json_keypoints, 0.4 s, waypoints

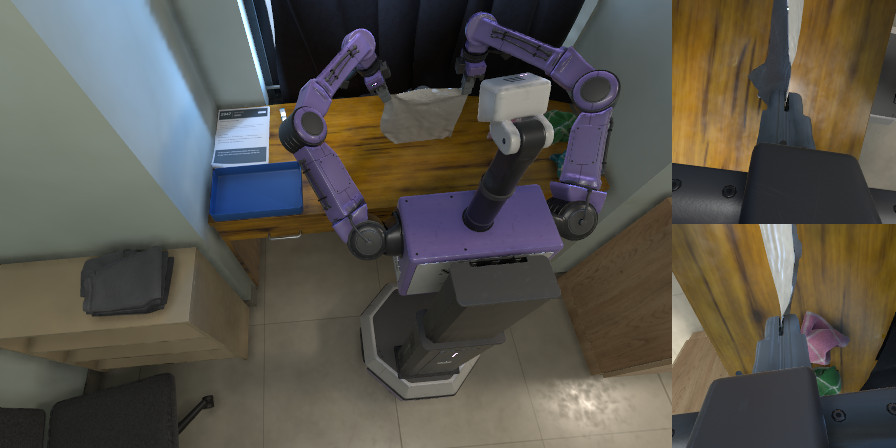R 568 -130 290, 0 -6 -100, 100 0 0, 2. L 568 124 291, 0 -42 -91, -100 0 0, 2. Base. Camera -342 318 1179, 47 0 -88, -8 -100 -4
{"right": {"points": [568.9, -122.4, 409.8, 557.6, -129.9, 290.1, 579.3, -129.9, 290.0]}, "left": {"points": [568.5, 175.1, 399.7, 557.1, 124.3, 291.0, 578.9, 124.3, 290.9]}, "base": [0.0, 0.0, 0.000]}

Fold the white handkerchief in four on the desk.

{"right": {"points": [530.5, -122.0, 367.8, 532.4, -129.6, 247.7, 552.4, -129.8, 249.7]}, "left": {"points": [531.0, 175.3, 358.0, 531.1, 124.3, 248.9, 551.1, 124.4, 250.8]}, "base": [0.3, 0.0, 0.000]}
